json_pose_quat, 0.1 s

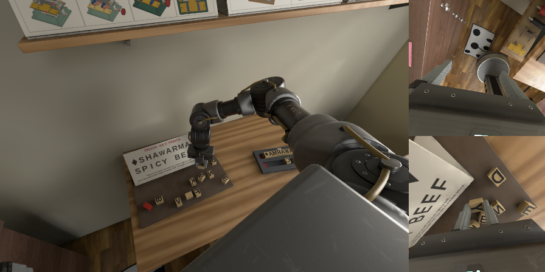R 500 -296 51, 0 0 -100, -68 -73 0, 29. L 399 345 203, 0 0 -100, 0 -100 0, 110. Base. Head -35 47. Camera 116 -46 744, 56 -39 -73, -57 -82 0
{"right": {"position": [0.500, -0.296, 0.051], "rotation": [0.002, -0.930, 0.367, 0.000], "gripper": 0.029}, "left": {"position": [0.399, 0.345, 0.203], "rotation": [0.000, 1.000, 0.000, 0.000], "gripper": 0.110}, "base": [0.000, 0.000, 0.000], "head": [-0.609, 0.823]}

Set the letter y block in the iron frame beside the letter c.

{"right": {"position": [0.486, -0.320, 0.076], "rotation": [-0.002, -0.952, 0.305, 0.001], "gripper": 0.019}, "left": {"position": [0.399, 0.345, 0.204]}}
